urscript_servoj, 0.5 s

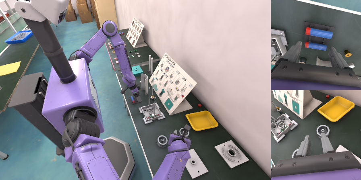R joints 123 76 28 115 123 16 -55, 509 -259 110, 51 58 -64, 75 -66 0, 34. L joints 125 21 22 127 54 36 -82, 413 172 36, 25 -1 -97, 3 100 0, 85. Torso joints 726. Base. Camera 202 -530 812, 19 70 -69, 94 -33 -7
servoj([2.1431, 1.3325, 0.4912, 2.0034, 2.1514, 0.2860, -0.9545]) # right
rq_move(162) # right
servoj([2.1837, 0.3581, 0.3875, 2.2109, 0.9475, 0.6240, -1.4300]) # left
rq_move(24) # left
set_torso([0.726])
set_base([0.000, 0.000, 0.0000])

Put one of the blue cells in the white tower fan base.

servoj([2.1419, 1.3327, 0.4924, 2.0032, 2.1523, 0.2864, -0.9557]) # right
servoj([2.1549, 0.3559, 0.3901, 2.1986, 0.9106, 0.6302, -1.4045]) # left
rq_move(133) # left
set_base([0.000, 0.000, 0.0002])
